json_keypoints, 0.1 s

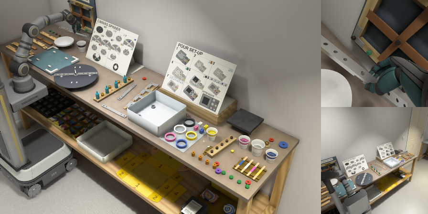R 628 100 963, -2 16 -99, 99 15 0, 18, tips 13 23 105, 21 53 106, 5 53 105. Base. Camera -923 -2128 2248, 59 52 -61, 66 -75 -1
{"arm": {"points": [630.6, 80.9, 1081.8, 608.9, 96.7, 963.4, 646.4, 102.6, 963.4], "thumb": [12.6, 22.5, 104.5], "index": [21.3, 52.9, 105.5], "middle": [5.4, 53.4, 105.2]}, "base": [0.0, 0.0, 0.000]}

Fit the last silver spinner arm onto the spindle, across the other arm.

{"arm": {"points": [625.4, 74.8, 1082.1, 611.2, 92.7, 963.7, 634.3, 96.0, 963.7], "thumb": [15.9, 50.2, 93.5], "index": [18.0, 37.6, 99.7], "middle": [4.5, 39.8, 99.2]}, "base": [0.1, 0.0, 0.000]}
